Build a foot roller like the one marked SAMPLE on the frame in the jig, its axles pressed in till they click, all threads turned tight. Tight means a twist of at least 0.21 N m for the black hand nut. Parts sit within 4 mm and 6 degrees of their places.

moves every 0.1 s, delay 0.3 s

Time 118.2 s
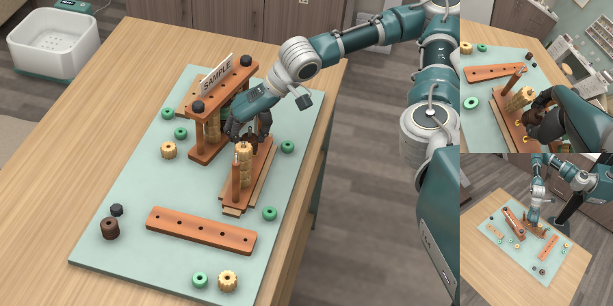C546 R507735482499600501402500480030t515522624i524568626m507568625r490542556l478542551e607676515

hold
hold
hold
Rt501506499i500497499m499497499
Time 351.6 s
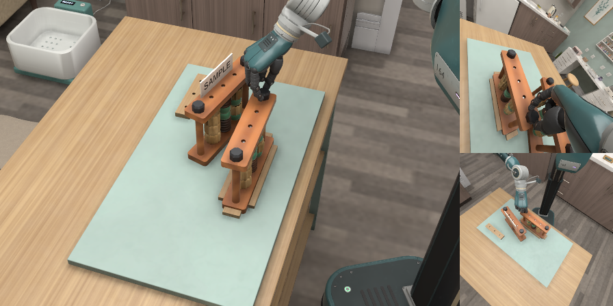C546 R515719506500600500409500460004t502533625i528560626m506545570r490542562l479540556e575654588

Rt511509497i493493497
Rt510510497
Ri498491498
Rt503499500i498502500
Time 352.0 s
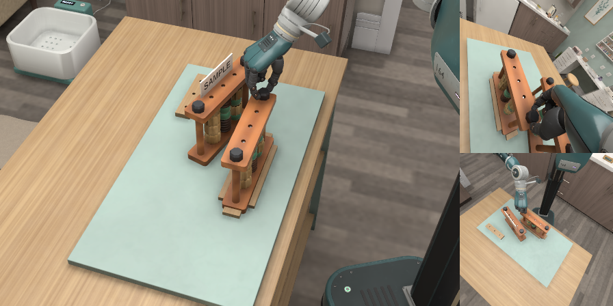C546 R515719506500600500409500460011t510528625i519564625m506545570r490542562l479540556e575654588

Rt502496500i499505500
Rt500496500i500505500
Rt494498500i506503500
Rt486502500i512498500
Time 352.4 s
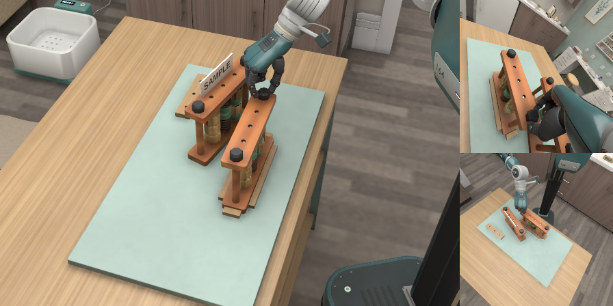C546 R515719506500600500409500460013t515527625i515566625m506545570r490542562l479540556e575654588

Rt483507500i515493500
Rt488509500i511492500
Rt497509499i504492499
Rt505510499i497490498
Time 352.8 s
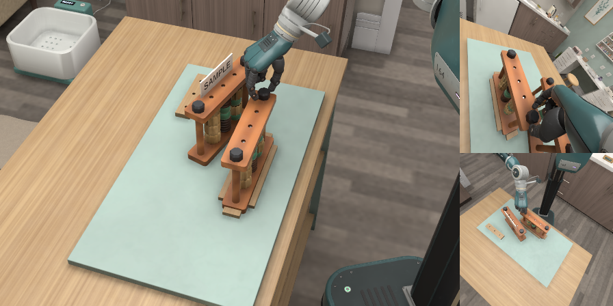C546 R515719506500600500409500460016t506525625i524569625m506545570r490542562l479540556e575654588

Rt508510499i494489498
Rt509506500i495493498
Rt509505500i495494498
Rt510505499i495494497
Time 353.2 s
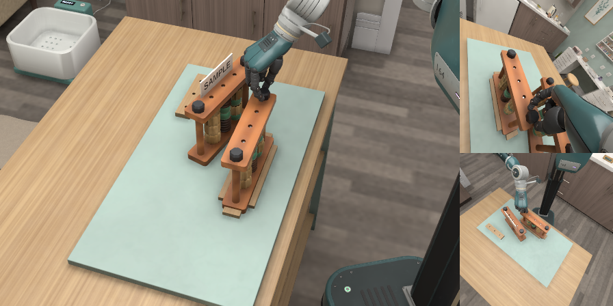C546 R515719506500600500408500460002t500535624i530559625m506545570r490542562l479540556e575654588

Rt510505499i494494498
Rt511506498i493494497
Rt512507498i493494497
Rt512508497i493493497
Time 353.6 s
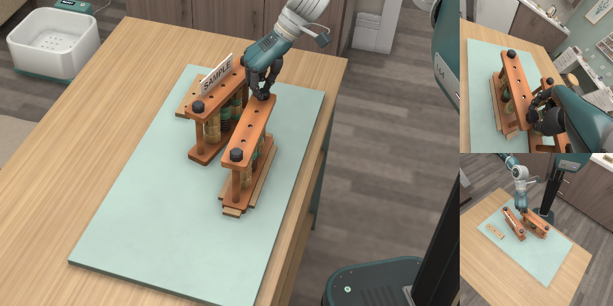C546 R515719506500600500409500460005t503532625i527561625m506545570r490542562l479540556e575654588

Rt511509497i495492497
Ri497491498
Rt504500500i497502500
Rt503497500i498505500
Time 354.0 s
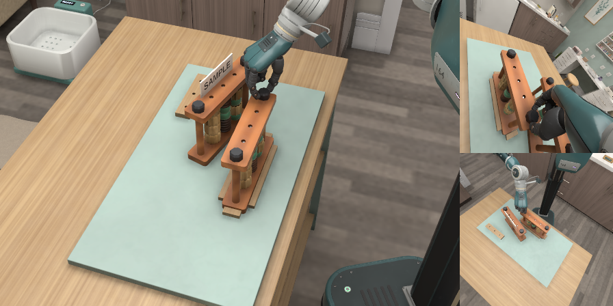C546 R515719506500600500409500460011t511528625i518565625m506545570r490542562l479540556e575654588

Rt502496500i499505500
Rt497497500i503503500
Rt489500500i510499500
Rt484505500i515495500
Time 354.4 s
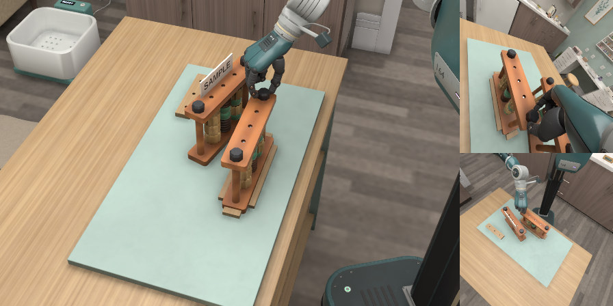C546 R515719506500600500409500460015t516526625i515568625m507545570r490542562l479540556e575654588

Rt485508500i514492500
Rt493509500i507492500
Rt502510500i499491499
R501500499t507511499i494490498
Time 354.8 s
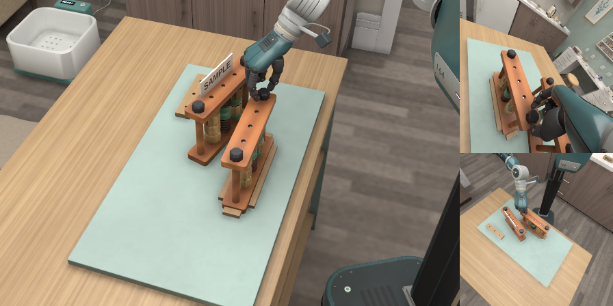C546 R515719506500600500409500460014t503526625i527567625m506545570r490542562l479540556e575654588

Rt509507500i494492498
hold
Rt509505499i495494497
Rt510505498i494494497
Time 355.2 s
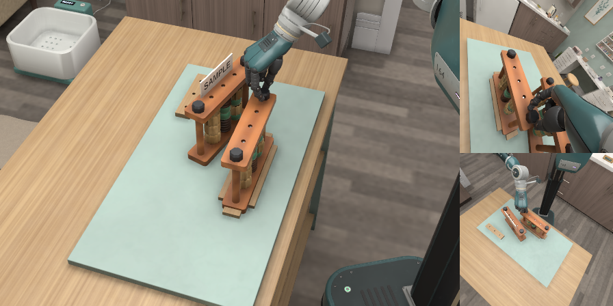C546 R515719506500600500408500460002t500535625i530559625m506545570r490542562l479540556e575654588

Rt511506498i493494497
Rt511507498i493494497
Rt511508497i493493497
Rt511509497i494492497
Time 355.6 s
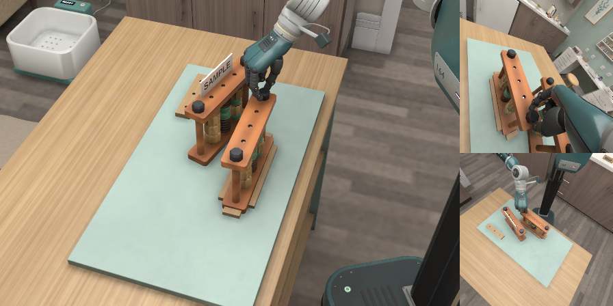C546 R515719506500600500409500460007t504531625i526562625m506545570r490542562l479540556e575654588

Rt509510497
Rt505500500i498501500
Rt503498500i499504501
Rt502496500i499505501
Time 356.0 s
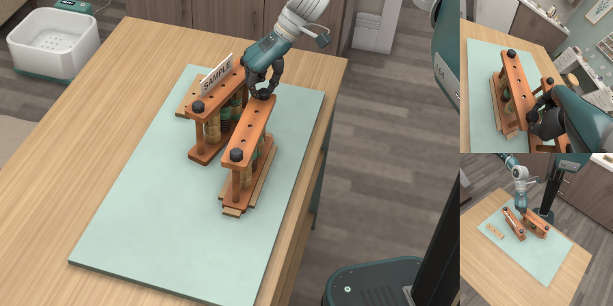C546 R515719506500600500409500460012t513528625i516564625m506545570r490542562l479540556e575654588

Rt499497500i501504500
Rt492499500i507501500
Rt485504500i513497500
Rt483508500i515493500
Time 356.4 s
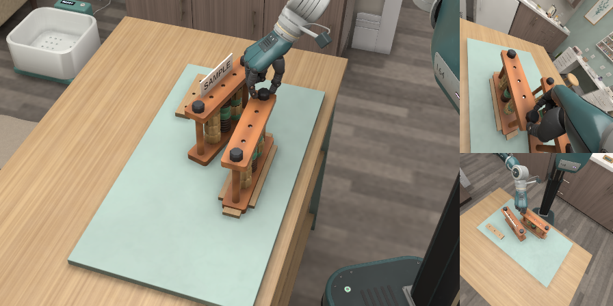C546 R515719506500600500409500460017t516524625i515569626m506545570r490542562l479540556e575654588

Rt489509499i510492499
Rt499509499i502491498
Rt506510499i495490498
Rt509510500i494490498
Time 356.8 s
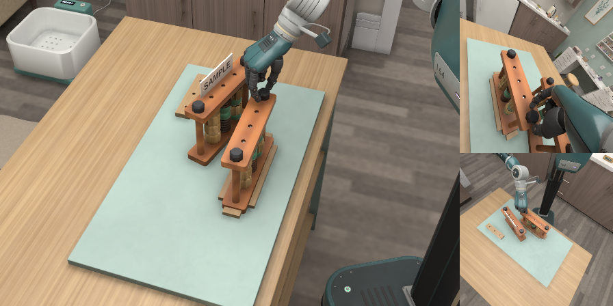C546 R515719506500600500409500460011t499528625i530565626m506545570r490542562l479540556e575654588

Rt509506500i495493498
Rt509505500i495494498
Rt510505499i494494497
Rt511505498i494494497
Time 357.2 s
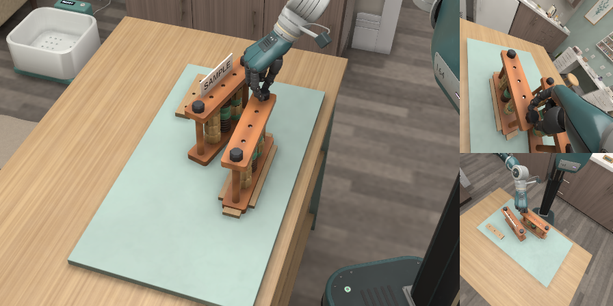C546 R515719506500600500409500460002t500535625i529559625m506545570r490542562l479540556e575654588

Rt512506498i494494497
Rt512507498i493494497
Rt512508498i493493498
Rt511510498i495492498
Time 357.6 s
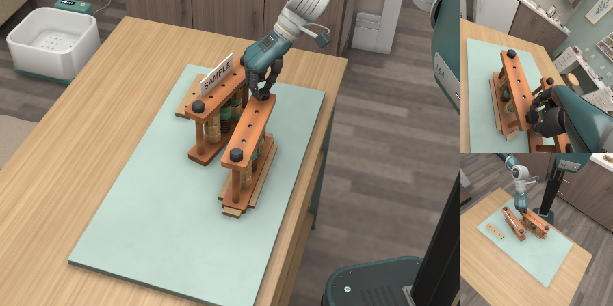C546 R515719506500600500409500460007t504531624i525562625m506545570r490542562l479540556e575654588

Ri497491498
Rt504499500i498502500
Rt503496499i499505500
Rt501496499
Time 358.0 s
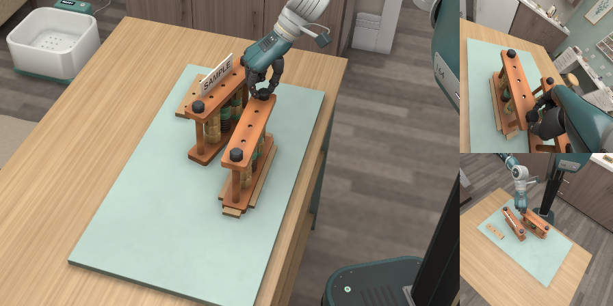C546 R515719506500600500408500460012t513528625i516565625m506545570r490542562l479540556e575654588

Rt495498500i504503500
Rt487501500i511499500
Rt483506500i515494500
Rt486508500i513492500
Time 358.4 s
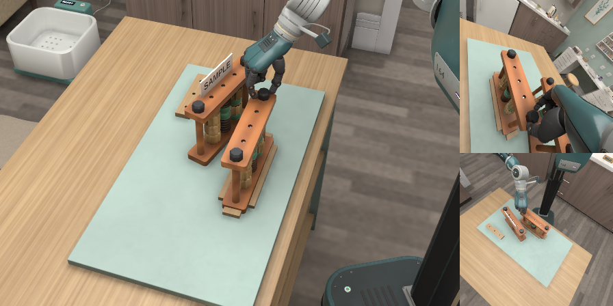C546 R515719506500600500409500460017t516524624i515570625m506545570r490542562l479540556e575654588

Rt495509500i505492499
Rt504510499i498491498
Rt509511499i494490498
Rt509506500
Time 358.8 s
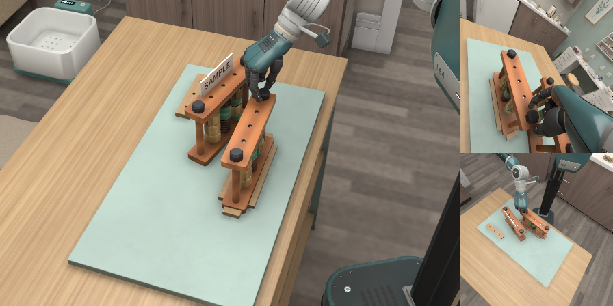C546 R515719506500600500409500460010t497529625i532563626m506545570r490542562l479540556e575654588

Rt509505500i495493498
Rt509505499i495494497
Rt510505499i494494497
R502500499t511506498i493494497
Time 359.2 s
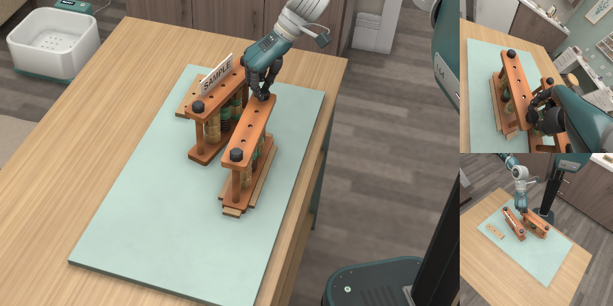C546 R515719506500600500408500460003t501534625i529559626m506545570r490542562l479540556e575654588

Rt512506498i493494497
Rt512508498i493493498
Rt511509498i494492498
Rt509510497
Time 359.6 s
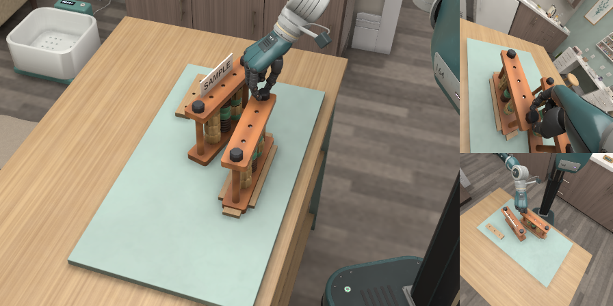C546 R515719506500600500409500460008t505530625i524563625m506545570r490542562l479540556e575654588

Rt505500500i497501500
Rt503497500i499503500
Rt502496500i499505500
Rt498497499i502504499
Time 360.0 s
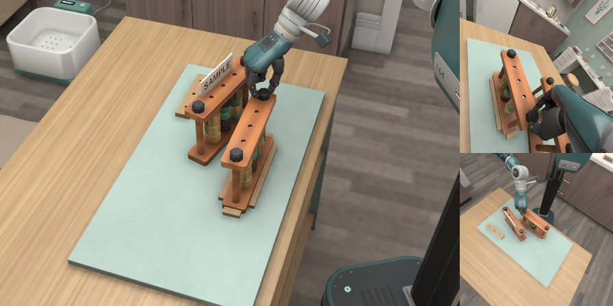C546 R515719506500600500409500460012t514528625i515565626m506545570r490542562l479540556e575654588

Rt491499499i509501499
Rt484504500i514496500
Rt484508500i514492500
Rt491509500i508492500
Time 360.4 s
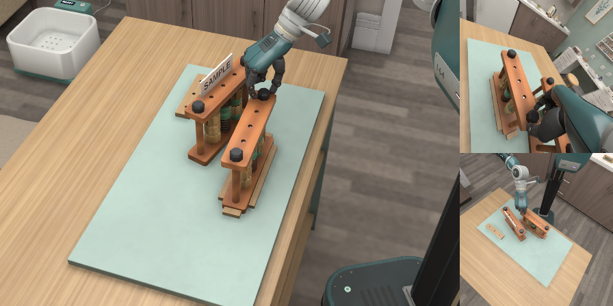C546 R515719506500600500409500460018t514524625i516570625m506545570r490542562l479540556e575654588

Rt500510500i500491499
Rt507511499i495490498
Rt508510499i494490498
Rt509505499i495493498
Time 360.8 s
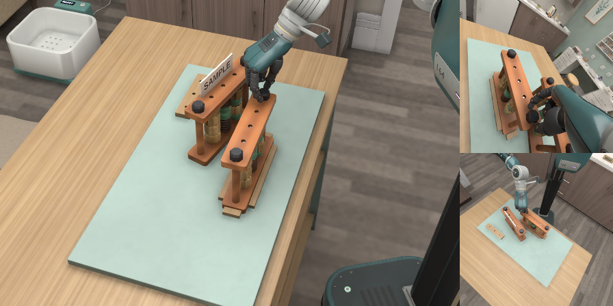C546 R515719506500600500409500460006t498532625i531562625m506545570r490542562l479540556e575654588

Rt509505500i495494498
Rt510504499i494494497
Rt511505499i494494497
Rt512506498i493494497
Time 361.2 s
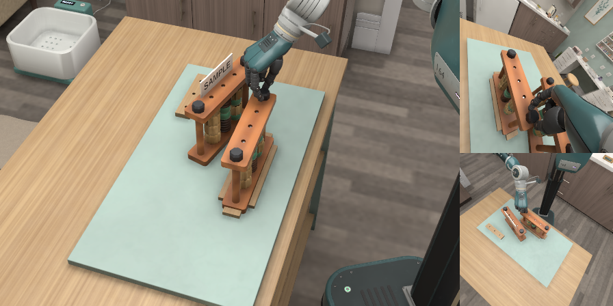C546 R515719506500600500409500460003t501534624i528560626m506545570r490542562l479540556e575654588

Rt512507498i493493497
Rt512508497i494492497
Rt510510497
Rt508511497i499491498
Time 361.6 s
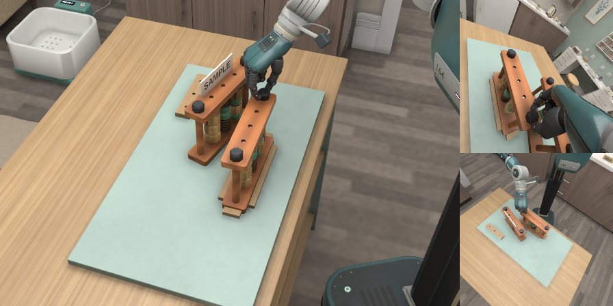C546 R515719506500600500409500460009t507530625i522564625m506545570r490542562l479540556e575654588

Rt503499500i498502500
Rt502496500i498505500
Rt500496500i499505500
Rt494498500i506502500
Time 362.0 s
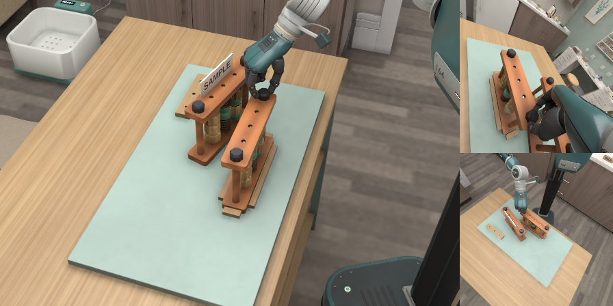C546 R515719506500600500408500460012t515528625i516565625m506545570r490542562l479540556e575654588

Rt487502500i513498500
Rt484507500i516493500
Rt488509500i511492500
Rt496509499i503492499
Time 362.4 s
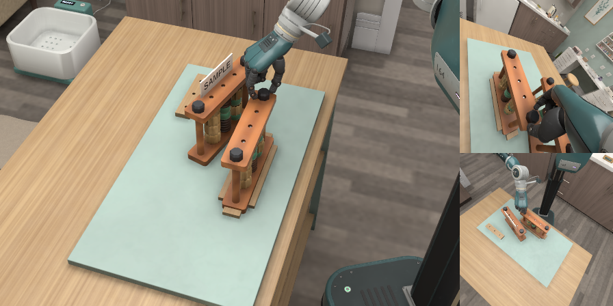C546 R515719506500600500409500460018t512524625i518570625m506545570r490542562l479540556e575654588

Rt504510499i496491498
Rt508510499i494490497
Rt509506500i495493498
Rt509505500
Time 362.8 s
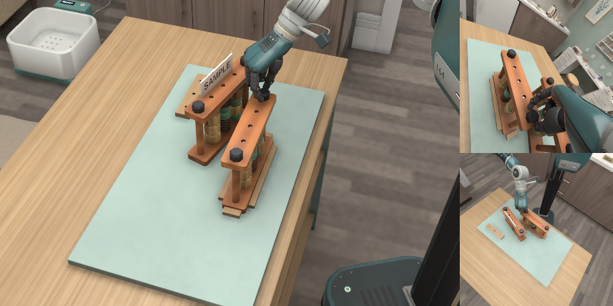C546 R515719506500600500409500460004t499534624i531560625m506545570r490542562l479540556e575654588

Rt510505499i495494498
Rt511505499i494494498
Rt512505498i493494497
Rt512506498i492494497
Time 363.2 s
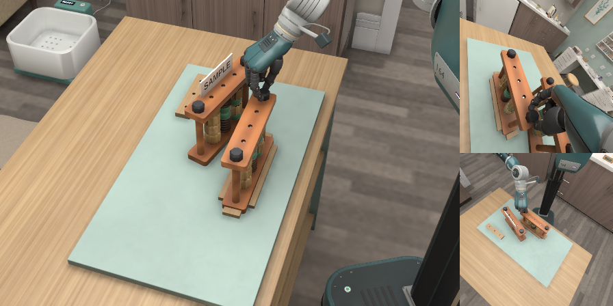C546 R515719506500600500409500460003t501534625i528560625m506545570r490542562l479540556e575654588

Rt512508498i493493497
Rt511509498i494492498
Rt509510497
Rt504499499i498501500
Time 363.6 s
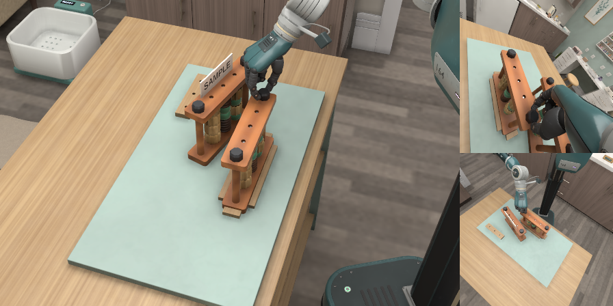C546 R515719506500600500409500460010t508529625i520564625m506545570r490542562l479540556e575654588

Rt502496500i499504500
Rt501496500i499505500
Rt497497500i503503500
R501500499t489501500i510500500
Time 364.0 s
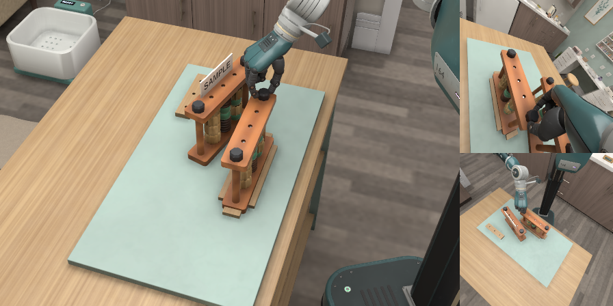C546 R515719506500600500409500460013t515527625i515566625m506545570r490542562l479540556e575654588

Rt484505500i515495500
Rt485508500i514492500
Rt493509499i507492499
Rt502510499i499491498
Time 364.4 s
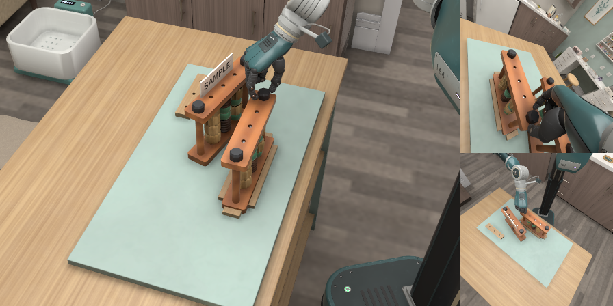C546 R515719506500600500409500460017t509524625i521569626m506545570r490542562l479540556e575654588

Rt508511499i495490498
Rt509506500i494492498
Rt509505500
Rt509505500i495494498
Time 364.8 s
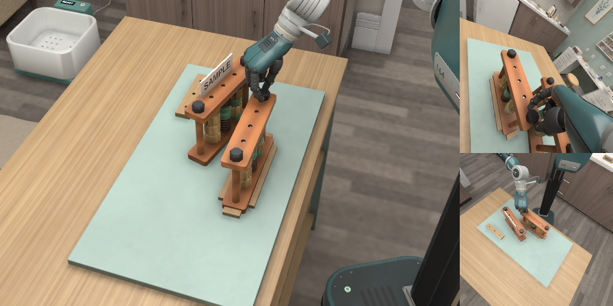C546 R515719506500600500408500460002t499534624i530560625m506545570r490542562l479540556e575654588

Rt510505499i495494497
Rt511506498i493494497
Rt512506498i493494497
Rt512507498i493493498
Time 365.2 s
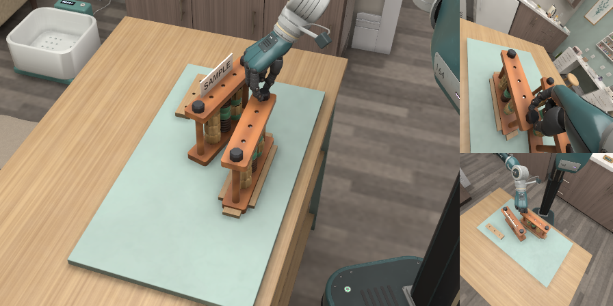C546 R515719506500600500409500460004t502533625i527560625m506545570r490542562l479540556e575654588

Rt511509498i494492498
Rt510510497
Rt505500500i497501500
Rt503498500i498503500
